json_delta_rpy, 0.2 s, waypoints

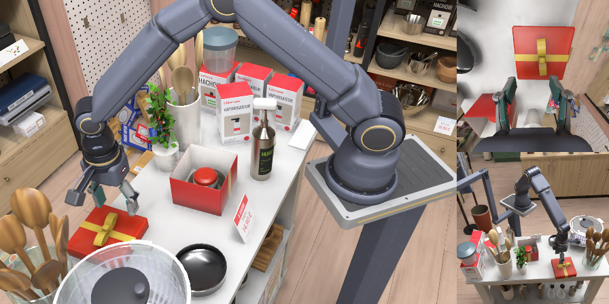R 554 -166 96, 0 0 -100, 79 -61 0, 62. Camera 532 431 761, -25 -68 -69, -94 34 0

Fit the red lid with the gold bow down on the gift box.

{"arm": {"position": {"x": 27.2, "y": 6.4, "z": -12.1}, "rotation": {"roll": -0.2, "pitch": -0.4, "yaw": 3.8}}}
